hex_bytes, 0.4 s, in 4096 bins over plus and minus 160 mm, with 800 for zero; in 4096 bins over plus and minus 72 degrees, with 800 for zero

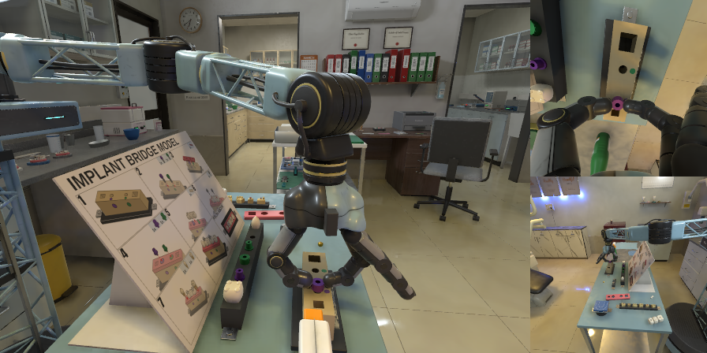R 82 296 380, 0 100 0, 100 0 -1, 16, tips 0 -22 157, 30 123 159, 0 17 160, -30 123 158. Camera 1224, 0 29 96, 100 1 0

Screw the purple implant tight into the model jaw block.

7F17FA8088067FDB6BFFF8008267F98007628788007B97E280077E868
